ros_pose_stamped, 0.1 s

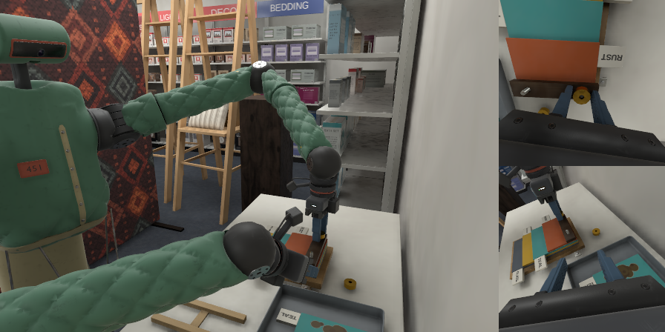R 829 211 129, -3 81 -59, 100 3 0, 57. L 755 446 76, 0 0 -100, -11 99 0, 35. Camera 1125 -296 530, -61 73 -30, 77 64 -1
right_pose: {position: {x: 0.8292, y: 0.2109, z: 0.1292}, orientation: {x: -0.621, y: -0.639, z: -0.315, w: 0.327}}
right_gripper: {position: 0.0571}
left_pose: {position: {x: 0.7553, y: 0.4456, z: 0.0763}, orientation: {x: 0.055, y: -0.998, z: 0.001, w: 0.002}}
left_gripper: {position: 0.0348}

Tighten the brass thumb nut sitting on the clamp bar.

right_pose: {position: {x: 0.8294, y: 0.2111, z: 0.1290}, orientation: {x: -0.622, y: -0.639, z: -0.314, w: 0.327}}
left_pose: {position: {x: 0.7552, y: 0.4466, z: 0.0762}, orientation: {x: 0.045, y: -0.999, z: 0.001, w: 0.000}}
left_gripper: {position: 0.0408}
